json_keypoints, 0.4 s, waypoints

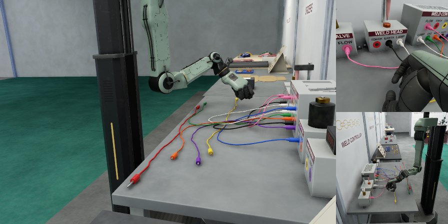R 467 268 42, 28 36 -89, 70 -71 -6, 9, tips 22 36 129, 23 77 131, 8 52 89, -13 48 80. Base. Camera 410 -1217 364, -23 94 -25, 97 23 -5
{"arm": {"points": [433.1, 225.2, 149.3, 457.0, 278.2, 43.3, 477.3, 257.4, 41.5], "thumb": [22.2, 36.2, 129.0], "index": [23.4, 76.7, 130.6], "middle": [8.2, 52.1, 89.4], "ring": [-13.3, 47.9, 79.8]}, "base": [0.0, 0.0, 0.000]}

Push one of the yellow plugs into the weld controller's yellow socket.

{"arm": {"points": [391.5, 283.5, 136.8, 394.3, 341.7, 30.8, 421.3, 331.2, 29.8], "thumb": [22.1, 36.3, 129.0], "index": [23.1, 77.3, 130.7], "middle": [8.1, 52.1, 89.5], "ring": [-13.4, 48.3, 79.4]}, "base": [0.2, 0.0, 0.000]}
